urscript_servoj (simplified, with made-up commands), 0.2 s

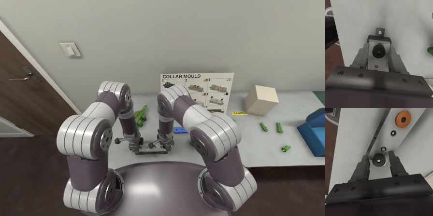R joints -32 42 48 90 -16 0 100, 314 -28 62, 0 0 -100, 79 62 0, 48. L joints -11 36 56 94 4 -7 -86, 315 143 63, 1 1 -100, 100 -6 1, 47. Torso joints 829. Base. Camera 14 -1 914, 57 -2 -82, -3 -100 0
right: servoj([-0.5649, 0.7297, 0.8339, 1.5759, -0.2771, 0.0038, 1.7463])
right: rq_move(126)
left: servoj([-0.1879, 0.6314, 0.9743, 1.6435, 0.0657, -0.1138, -1.5037])
left: rq_move(128)
set_torso([0.829])
set_base([0.000, 0.000, 0.0000])

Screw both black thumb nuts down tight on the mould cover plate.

right: servoj([-0.5633, 0.7694, 0.7739, 1.6110, -0.4791, -0.0026, 1.4970])
left: servoj([-0.1859, 0.6078, 1.0164, 1.6049, 0.0893, -0.0889, -1.0723])
set_torso([0.830])
set_base([0.000, 0.000, 0.0001])
